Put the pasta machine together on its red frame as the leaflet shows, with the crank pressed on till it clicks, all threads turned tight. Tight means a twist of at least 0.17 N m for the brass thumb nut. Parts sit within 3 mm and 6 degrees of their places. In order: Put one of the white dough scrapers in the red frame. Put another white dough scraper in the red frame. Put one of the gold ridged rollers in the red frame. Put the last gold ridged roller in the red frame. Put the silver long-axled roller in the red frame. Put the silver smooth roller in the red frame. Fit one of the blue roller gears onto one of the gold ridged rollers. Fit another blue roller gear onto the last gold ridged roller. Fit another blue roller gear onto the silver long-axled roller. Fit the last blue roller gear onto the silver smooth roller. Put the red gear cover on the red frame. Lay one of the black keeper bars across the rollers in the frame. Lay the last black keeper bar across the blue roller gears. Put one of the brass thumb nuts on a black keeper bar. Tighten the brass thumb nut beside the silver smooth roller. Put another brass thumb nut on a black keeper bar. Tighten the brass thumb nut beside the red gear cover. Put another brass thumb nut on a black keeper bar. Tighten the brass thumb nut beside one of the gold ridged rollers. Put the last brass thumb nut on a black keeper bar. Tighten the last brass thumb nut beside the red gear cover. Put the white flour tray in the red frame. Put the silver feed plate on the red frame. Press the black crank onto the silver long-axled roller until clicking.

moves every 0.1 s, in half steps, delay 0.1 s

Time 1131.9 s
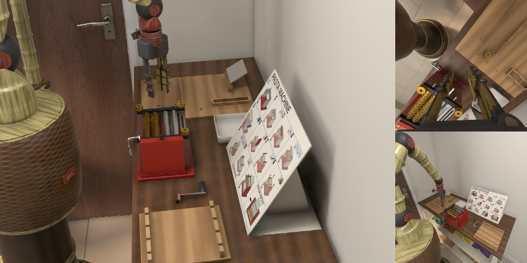C531 R457716678500600499565501576040e396566646

R514516538500460500500
R514518536502460500500
R516516536502460498500
R514516536502462498500
R514516538500462500500
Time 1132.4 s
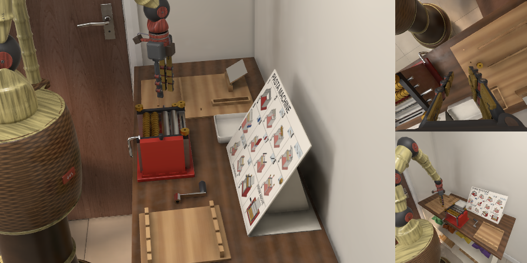C531 R462721688500600499534501594040e402571653

R514518538500460500500
R514518536502460498500
R514516536502460498500
R514516536502460498500
R512518536500462500500
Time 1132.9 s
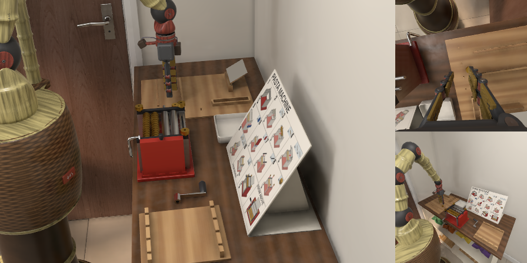C531 R466726697500600499502501600040e407576660

R512522529500468500500
R509524523502476500500
R502522511502486498500
R499514504
R496504499
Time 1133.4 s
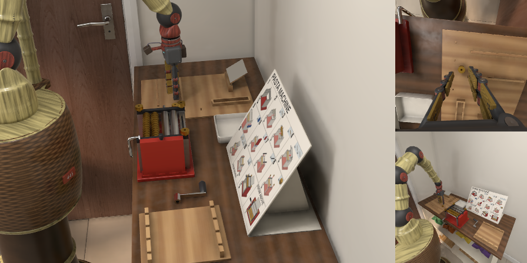C531 R469733704499600500476500597040e412582665

hold
hold
hold
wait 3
R498516500
R498536500
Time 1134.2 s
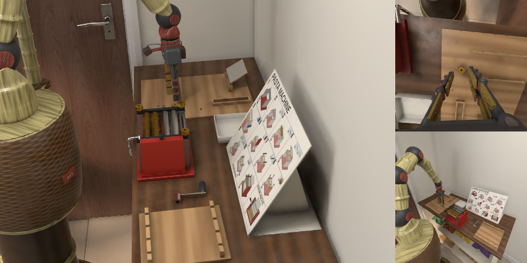C531 R469734704500600500477500597040e412583665

R496544499
R498534502500502500500
R498520500
R496510499500500500500
R497502497
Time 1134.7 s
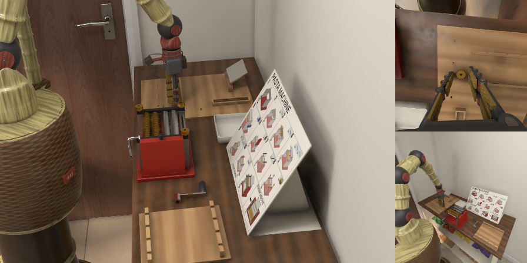C531 R469743704499600500477500597040e416589668

hold
hold
R498496500
R498496500500500500475
hold
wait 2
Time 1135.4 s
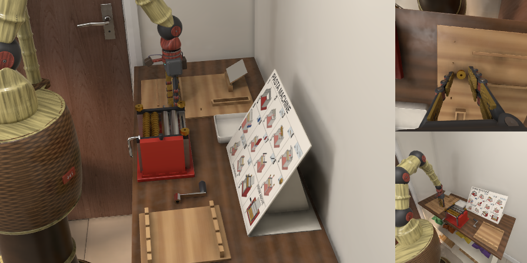C531 R468744704499600500477500597038e417589668

hold
hold
hold
hold
R498492500
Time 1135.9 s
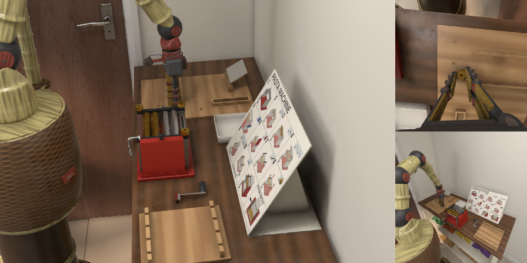C531 R468744704499600500477500597022e417589668

R498470500500500498490
R498440500500496498500
R496408499500486500500
R495392495500476502500
R494390482500468502500
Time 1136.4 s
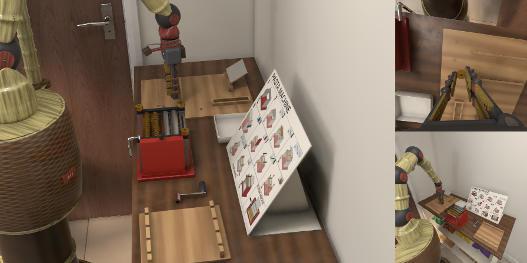C531 R468730704500600500471500596022e412582665

R490400463500464502500
R484422433500462500500
R478444407498460500500
R473466391498462502500
R474478388498464502500
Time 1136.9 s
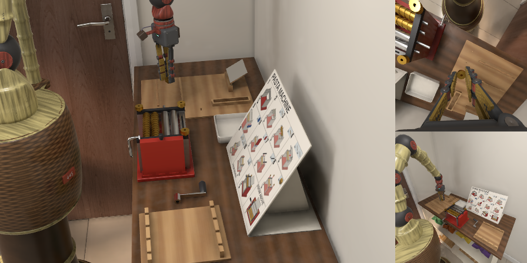C531 R465710689500600501441499581022e400568652

R475488386498464502500
R473490383498464500500
R473488383496466499500
R473488381496466499500
R473488383496466501500
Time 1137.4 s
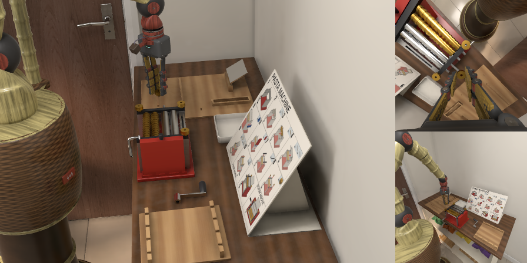C531 R459707660500600501419499559022e391561638

R473490383498466502500
R473490383498466502500
R473490381498466500500
R473488383496466499500
R472490387496468499500
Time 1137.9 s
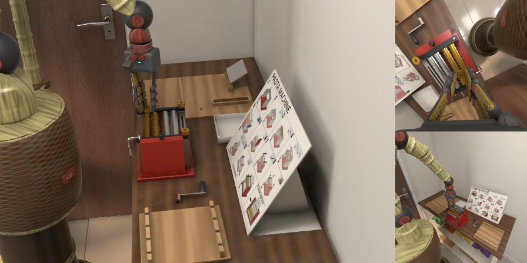C531 R453705630500600502405499532022e383558627

R476498404496472501500
R484508427496480501500
R491514459496488501500
R495514485
hold
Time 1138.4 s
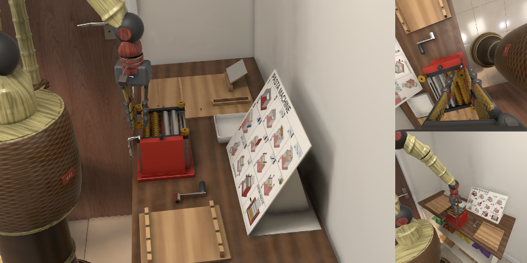C531 R449707612499600500401499514022e381558621

R498500500
hold
hold
hold
hold
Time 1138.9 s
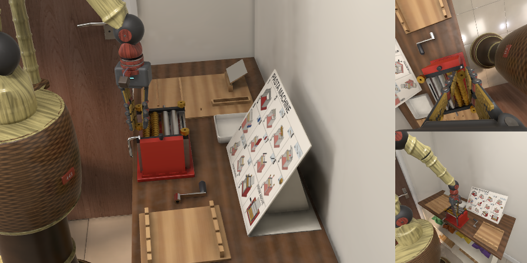C531 R449707612499600499401499514022e382558621

hold
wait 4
R496500491
R496504483498500500500
R496506483
R497504487
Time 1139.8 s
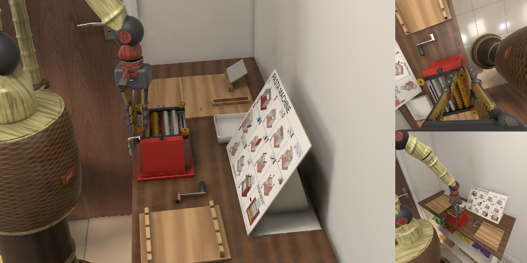C531 R449708611499600499401499514022e382558621

R495504495
R496504499
R496504499
R498504500
R498506500
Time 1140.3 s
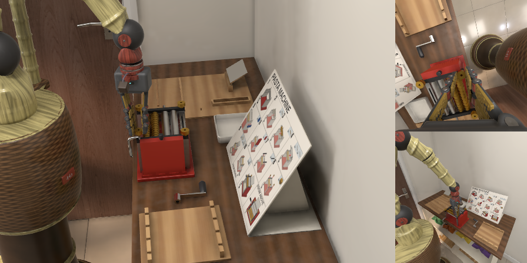C531 R449710609499600498401499514022e383559620

R498508500
R497508497
R497504497
hold
R498498498
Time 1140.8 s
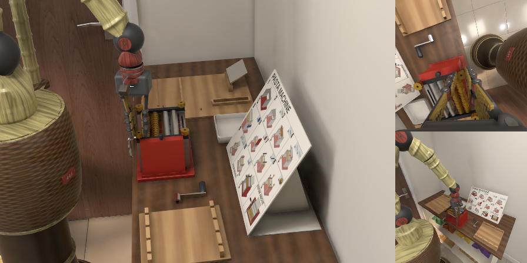C531 R449712609499600499401499514022e385560620

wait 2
R498498498498546500500
R497498497498592498500
R497498497498614498500
R497498497501614496500
R497498497498614498500
